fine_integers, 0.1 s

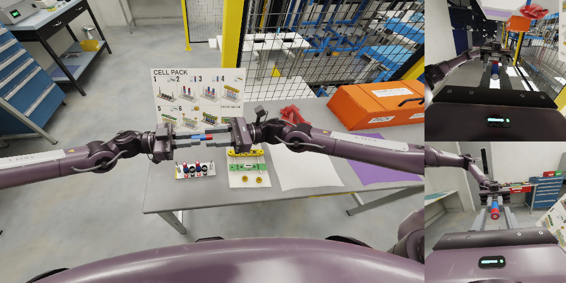R 437 -28 240, -1 100 0, 100 1 0, 40. L 436 12 239, 1 -100 0, 100 1 0, 17. Base. Head -6 53. Camera 130 -7 624, 60 -6 -80, -10 -100 0
43653,-2840,24036,-12037,-12135,-12028,3997,43564,1169,23899,12002,12118,-12032,1727,0,0,0,-986,9191

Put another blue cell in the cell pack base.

43671,-3932,24068,-12044,-12134,-12031,3997,43554,1161,23913,11998,12110,-12023,138,7,15,1,-981,9191
